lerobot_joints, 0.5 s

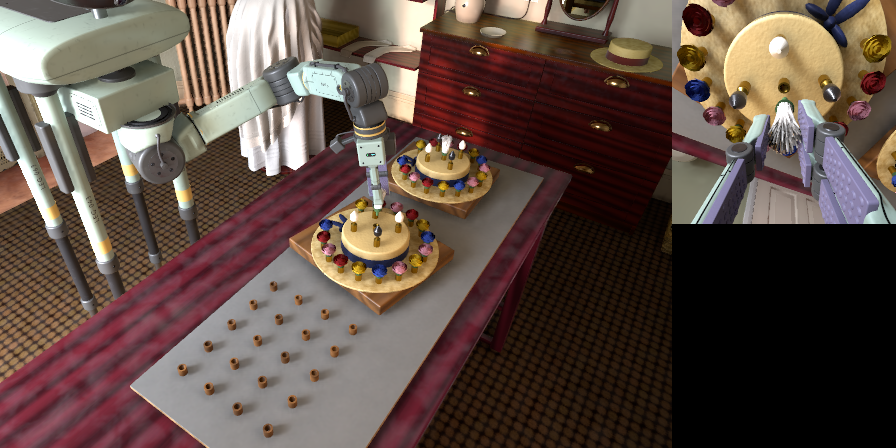R joints -69 106 71 94 -100 -102 -56, 727 184 1007, 15 8 -99, -47 88 0, 23. Torso joints 601. Base. Camera 1152 -604 1639, -44 64 -63, 82 57 1
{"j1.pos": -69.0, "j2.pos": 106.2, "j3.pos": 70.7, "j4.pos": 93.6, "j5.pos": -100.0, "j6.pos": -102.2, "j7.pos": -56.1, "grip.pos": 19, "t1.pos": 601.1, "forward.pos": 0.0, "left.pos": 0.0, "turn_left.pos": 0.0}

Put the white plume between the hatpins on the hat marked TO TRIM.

{"j1.pos": -69.4, "j2.pos": 104.0, "j3.pos": 72.1, "j4.pos": 96.0, "j5.pos": -98.1, "j6.pos": -100.7, "j7.pos": -57.1, "grip.pos": 15, "t1.pos": 601.1, "forward.pos": -0.1, "left.pos": -0.1, "turn_left.pos": 0.0}
